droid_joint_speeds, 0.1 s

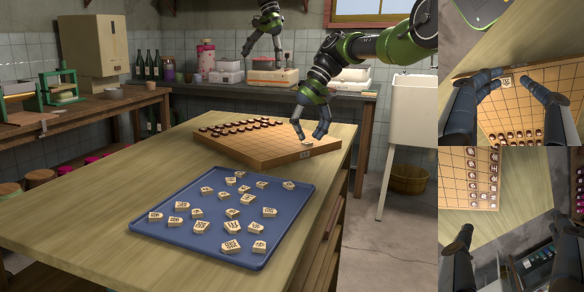R joints -1 55 31 5 -110 7, 745 -200 250, 26 0 -96, 96 -11 26, 126, tips 0 -75 146, 12 74 147, -12 74 147. L joints -39 9 76 -40 -89 -83, 460 7 69, 0 0 -100, 57 82 0, 29, tips 0 24 145, 12 -21 146, -12 -23 147. Torso joints 805. Base. Camera 81 911 349, 58 -75 -31, -79 -61 -1

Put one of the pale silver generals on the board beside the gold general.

[0.00, 0.00, 0.00, 0.00, 0.00, 0.00, 0.00, 0.000, 0.000, 0.000, 0.000, 0.000, 0.000, 0.000, 0.000, 0.000, 0.39, -0.38, 0.45, 0.00, -0.05, -0.04, 0.76, 0.000, 0.000, 0.000, 0.000, 0.000, 0.000, 0.000, 0.000, 0.000, 0.000, 0.000, 0.000, 0.00]
